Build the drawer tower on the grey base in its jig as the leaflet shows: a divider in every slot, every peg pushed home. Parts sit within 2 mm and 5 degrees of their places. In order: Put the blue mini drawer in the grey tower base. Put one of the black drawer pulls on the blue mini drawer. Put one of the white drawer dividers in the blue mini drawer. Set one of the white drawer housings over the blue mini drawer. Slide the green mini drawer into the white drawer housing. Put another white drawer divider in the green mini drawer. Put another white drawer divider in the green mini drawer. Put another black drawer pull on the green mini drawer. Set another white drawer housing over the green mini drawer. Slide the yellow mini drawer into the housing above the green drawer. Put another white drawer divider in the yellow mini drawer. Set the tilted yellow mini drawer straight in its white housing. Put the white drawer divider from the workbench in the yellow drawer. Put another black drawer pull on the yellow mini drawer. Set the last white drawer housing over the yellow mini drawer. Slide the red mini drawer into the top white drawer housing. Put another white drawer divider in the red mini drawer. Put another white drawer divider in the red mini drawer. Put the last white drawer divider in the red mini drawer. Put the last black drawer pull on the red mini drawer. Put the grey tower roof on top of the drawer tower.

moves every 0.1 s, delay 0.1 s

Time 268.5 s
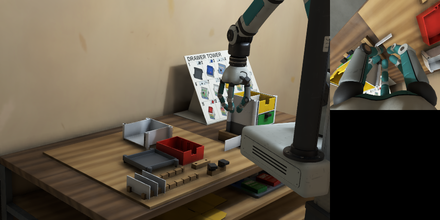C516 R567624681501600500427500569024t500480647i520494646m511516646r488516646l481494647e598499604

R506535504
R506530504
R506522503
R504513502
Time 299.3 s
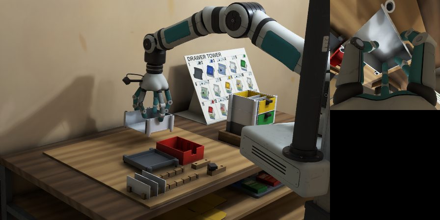C516 R496631696500600500572500570052t500463646i560483647m519526647r481527646l440483647e561538622

R528460497500481500500
R539469496500479500500
R545476495499478500500
R547479495499477499500
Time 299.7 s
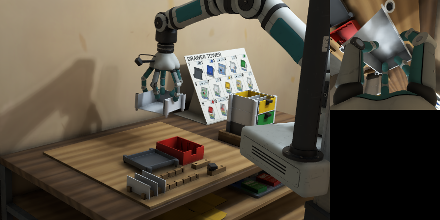C516 R507614695500600501550500587052t500463646i560483647m519526647r481527646l440483647e570523618

R548480495500477499500
R548480495500478500500
R548480496499478500500
R548481498499478499500
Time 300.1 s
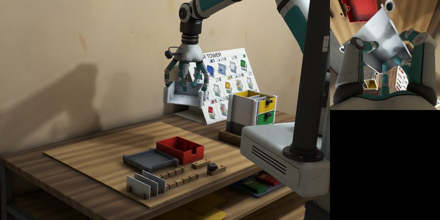C516 R528605693500600501516500599052t500463646i560483647m519526647r481527646l440483647e582509612

R549482501500477499500
R549484505500477500500
R548486510500478500500
R547488515500478499500
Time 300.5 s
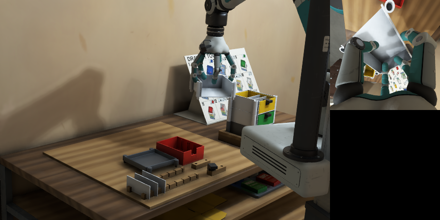C516 R550598694499600500481500598052t500463646i560483647m519526647r481527646l440483647e593502607

R545492521500477499500
R543495526500477500500
R541498530500478500500
R538500531500479499500
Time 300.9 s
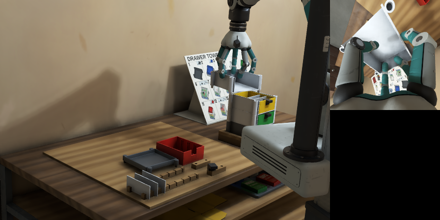C516 R569594703499600500448499586052t500463646i560483647m519526647r481527646l440483647e600502610

R532504526500485499500
R525508520500492500500
R515510511
R507509504501499499500
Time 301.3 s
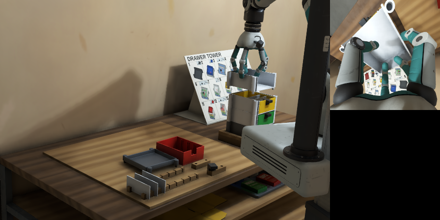C516 R583597715499600499430500571052t500463646i560483647m519526647r481527646l440483647e603508619

R502505500
hold
hold
hold
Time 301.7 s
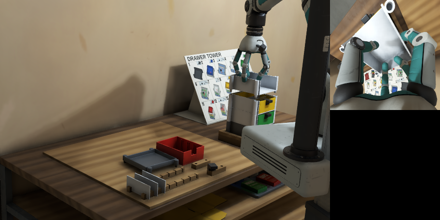C516 R585600716500600500429500571052t500463646i560483647m519526647r481527646l440483647e604509620

hold
R501500499
R502502498
R502504497
R502504498
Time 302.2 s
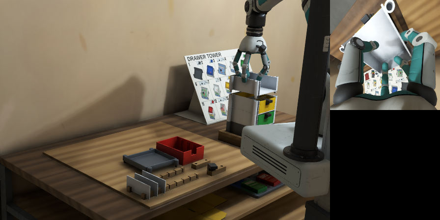C516 R585600716500600500429500571052t500463646i560483647m519526647r481527646l440483647e604509620

R501504499501501500500
R501504499
R501504498500500500500
R502505498
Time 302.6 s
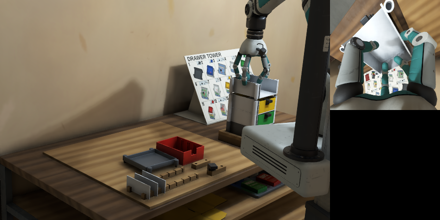C516 R585603716500600501430500571052t500463646i560482647m519526647r481527646l440483647e604509620

R502505499
R501504499
hold
R501502499
